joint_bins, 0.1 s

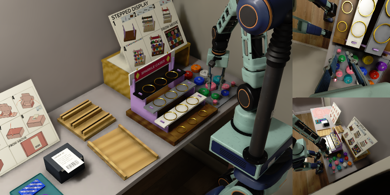R joints 22 14 -10 130 4 36 23, 333 -183 120, 0 0 -100, 86 52 0, 34. Torso joints 346. Base. Camera -510 1113 1206, 56 -56 -61, -71 -70 -1

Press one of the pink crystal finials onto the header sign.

132 133 130 130 131 121 121 63 128 128 128 128
